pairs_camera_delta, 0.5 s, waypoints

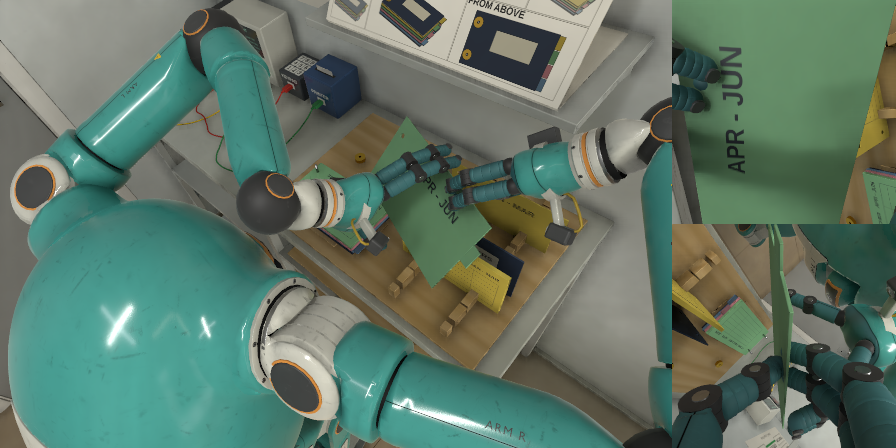R 162 -37 562, -65 19 74, -75 -1 -66, 0, tips 0 -7 144, 12 6 146, -12 6 146. L 114 -29 623, 81 -2 58, -42 67 62, 126, tips 0 92 134, 12 -91 136, -12 -91 136. Base. Camera 786, -16 -57 -81

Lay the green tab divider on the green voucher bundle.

R: position x=+0 y=+0 z=+0 rotation rx=+0.1 ry=+0.0 rz=-0.1 thumb thumb_x=+0 thumb_y=+26 thumb_z=-17 index index_x=+0 index_y=-22 index_z=-13 middle middle_x=+0 middle_y=-23 middle_z=-13 | L: position x=+4 y=-3 z=+4 rotation rx=+0.6 ry=+1.8 rz=-0.3 grip=-1 thumb thumb_x=+0 thumb_y=-13 thumb_z=+9 index index_x=+0 index_y=+11 index_z=+8 middle middle_x=+0 middle_y=+11 middle_z=+8 | base forward=+0 left=+0 turn_left=+0.0
